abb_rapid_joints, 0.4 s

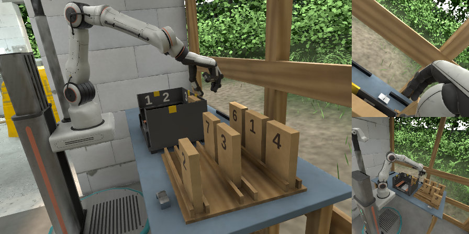R joints 37 12 103 40 42 -84, 637 -269 261, 17 2 -99, 99 3 17, 42, tips 21 35 177, 33 98 178, 9 98 178, -14 57 92, -30 56 84. Torso joints 470. Base. Camera 272 -1166 475, 21 92 -32, 96 -26 -11
MoveAbsJ [36.6,12.4,103.1,40.0,42.2,-83.6], vmax, fine, tool0;
g_MoveTo 41.8;
Set_thumb [21.4,34.9,176.5];
Set_index [33.4,98.0,178.3];
Set_middle [8.9,98.0,177.6];
Set_ring [-13.9,56.9,91.6];
Set_little [-30.3,55.9,84.2];
Set_torso [470.4];
Set_base [0.0,0.0,0.0];

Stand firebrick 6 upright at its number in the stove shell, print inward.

MoveAbsJ [39.4,29.0,81.8,34.7,46.7,-80.8], vmax, fine, tool0;
g_MoveTo 43.3;
Set_thumb [21.6,34.8,176.5];
Set_index [33.3,98.1,178.2];
Set_middle [8.9,98.3,177.5];
Set_ring [-13.9,57.0,93.7];
Set_little [-29.8,56.1,84.2];
Set_base [0.0,0.1,0.0];
